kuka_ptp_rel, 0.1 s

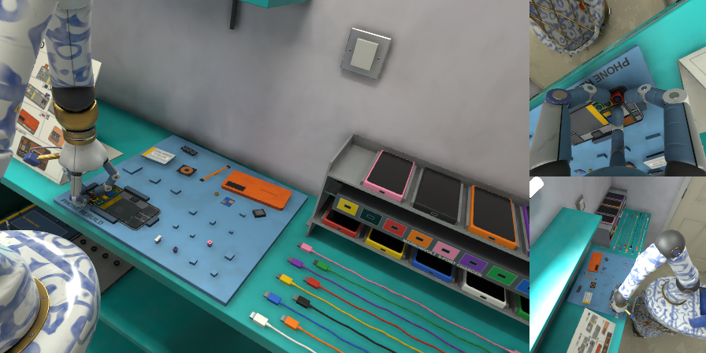R joints -4 30 30 128 -31 29 28, 369 176 821, 0 1 -100, 87 49 0, 22, tips 0 -20 133, 16 9 133, -16 9 133. Torso joints 504. Base. Camera -34 -390 1375, 76 30 -57, 47 -87 17

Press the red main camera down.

GRIP(24.2)
